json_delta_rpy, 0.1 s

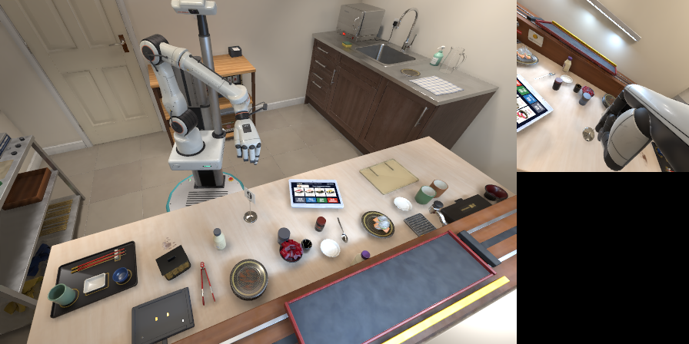R 349 377 260, 13 6 -99, 97 21 14, 0, tips 30 63 114, 25 68 177, 9 62 106, -14 57 94, -32 55 85. Base. Camera 1123 377 985, -70 2 -72, 2 100 0

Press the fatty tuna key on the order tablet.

{"arm": {"position": {"x": -5.4, "y": 23.1, "z": -2.8}, "rotation": {"roll": 0.4, "pitch": 0.0, "yaw": 0.0}}}
